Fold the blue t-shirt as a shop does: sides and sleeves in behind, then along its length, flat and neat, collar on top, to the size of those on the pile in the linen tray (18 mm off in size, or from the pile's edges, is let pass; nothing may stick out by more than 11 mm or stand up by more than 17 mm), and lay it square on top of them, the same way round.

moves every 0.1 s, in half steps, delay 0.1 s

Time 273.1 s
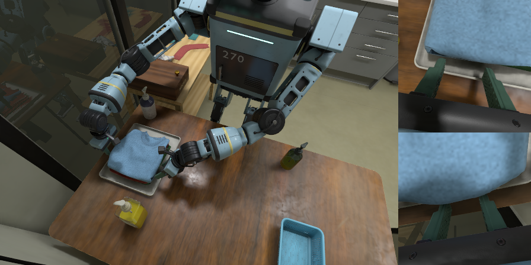C555 R410705365500600500467500406042e438636437 L466706341439579500532524592056e570645367

R511502494500500500497 L485500503
R514504495 L486500505
R512504496 L486500505
R512502496 L486500505
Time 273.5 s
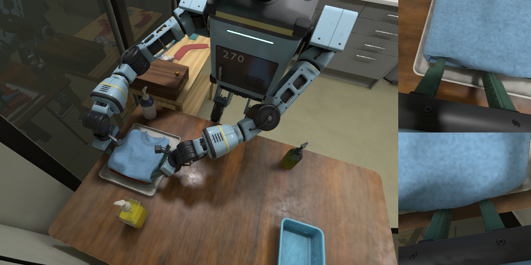C555 R413705364500600500467500406039e438636436 L463706342439579500532524592056e565643369

R510502497 L488500504
R508502497 L491498502
hold
R502502499
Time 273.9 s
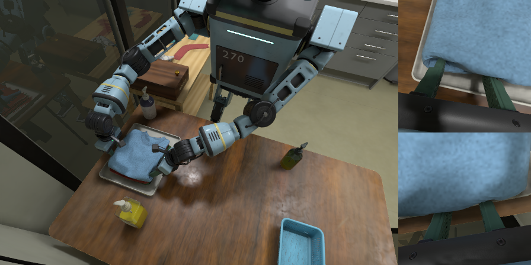C555 R415706364500600500467500406039e438636436 L460706342439579500532524592056e561641372

L500502500
hold
hold
R497500502 L503500498
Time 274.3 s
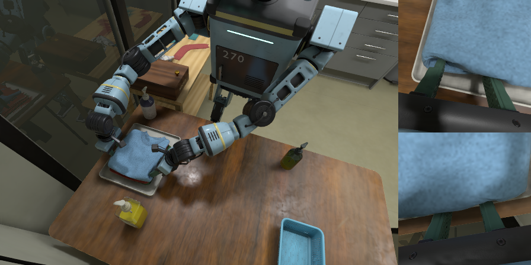C555 R415706363500600500467500406039e438636436 L460706342439579500532524592056e561641372

R492500503 L509500496
R488500504 L514500495
R485498503 L515500497
R484498505 L515500494
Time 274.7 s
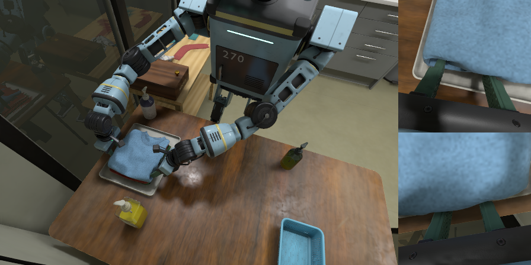C555 R413706364500600500467500405039e438636436 L462706342439579500532524592056e564642370

R485500506 L515500494
R485500506 L516500495
R484498505 L516500495
R488498504 L514500495
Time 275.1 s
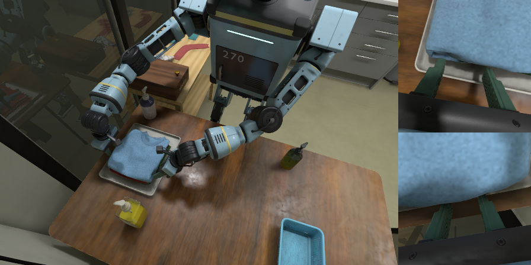C555 R410706365500600500467500405039e438636436 L465706340439579500532524592056e569645367

R492500503 L509500496
R494500502 L506500498
hold
hold
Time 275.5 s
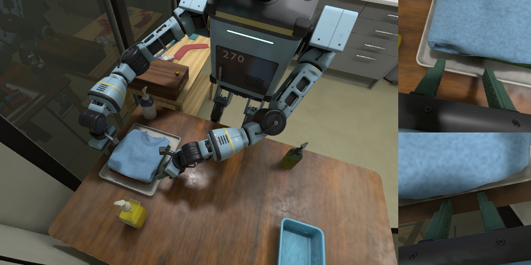C555 R408706366500600500467500406039e438635436 L468706340439579500532524592056e571646366

hold
R500500497 L500498507502500499500
R501498494 L503496515506500498500
R501496492 L508494521508500497500
R501496492 L508492524508500497500e513502490
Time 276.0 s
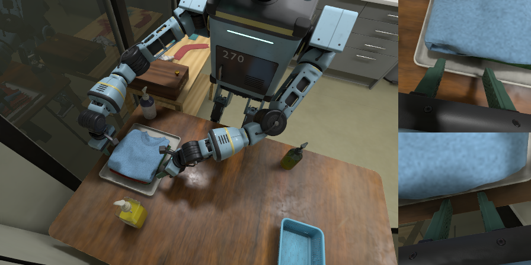C555 R408705365500600500467500405039e438635435 L468706341440580502532522592056e572646366

R500496490 L507494527510500497500e510500490
R500496490 L506494525510500497500
R500494490 L507494522508500497500
R500496493 L504494519506500498500
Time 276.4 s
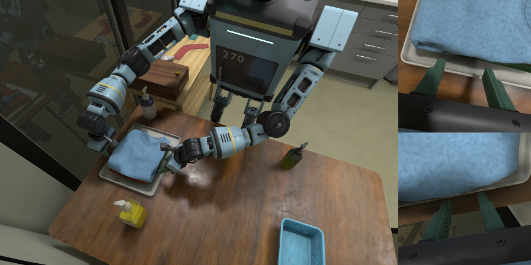C555 R408704363500600500467500405039e439634433 L470704347442581507532515593056e575647364

R504498495 L500498513
R508502497 L494500505
R510502497 L488502504
R512502496 L486502505
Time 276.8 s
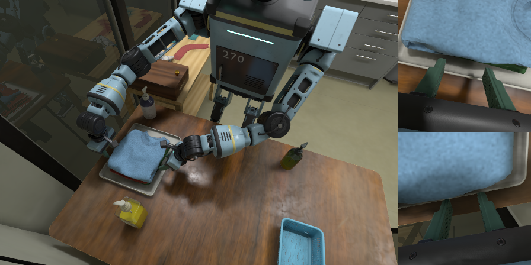C555 R409704362500600500467500405039e440634432 L470704350442581509532512594056e575647364

R514502495 L486502505
R515504494 L486502505
R515502494 L486502505
R516502495 L485502503
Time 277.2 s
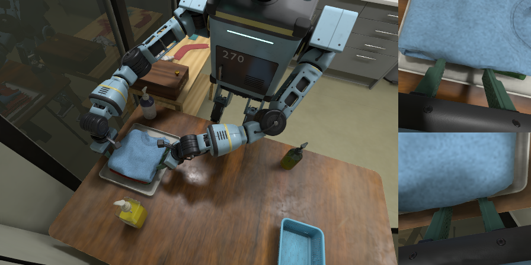C555 R412704361500600500467500405039e440635432 L467704351442581509532512594056e571646366

R516502495 L484502505
R514502495 L486502505
R511502494 L491502504
R509502496 L492502503
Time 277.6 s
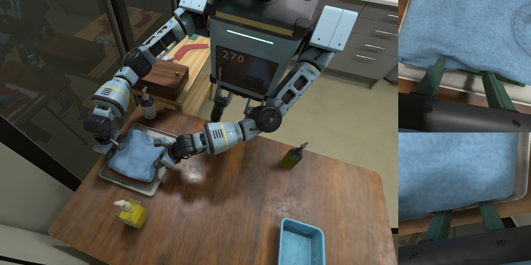C555 R415705360500600500467500406039e441636432 L463704352442581509532512594056e567645369

hold
R503500500
hold
hold
